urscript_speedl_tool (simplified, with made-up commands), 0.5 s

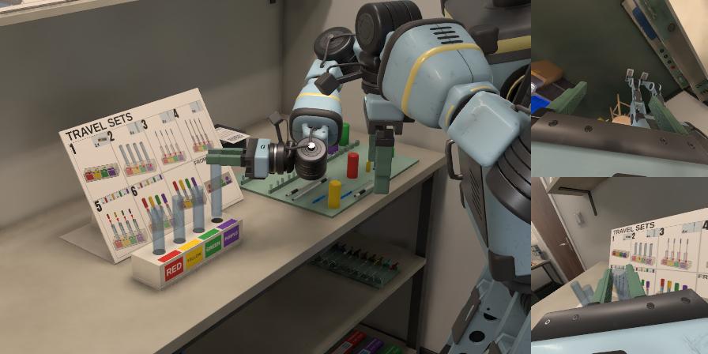R -107 595 1482, -100 1 7, 7 1 100, 24. L 169 426 1016, 0 100 0, 6 0 100, 110. Base. Camera 807, 0 40 92, 100 -1 0

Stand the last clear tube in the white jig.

right: speedl(in_tool([-0.032, 0.000, 0.001, 0.00, 0.00, 0.00]), a=5)
right: rq_move(208)
left: speedl(in_tool([0.000, 0.000, 0.000, 0.00, 0.00, 0.00]), a=5)
left: rq_move(0)
set_base([0.000, 0.000, 0.000])
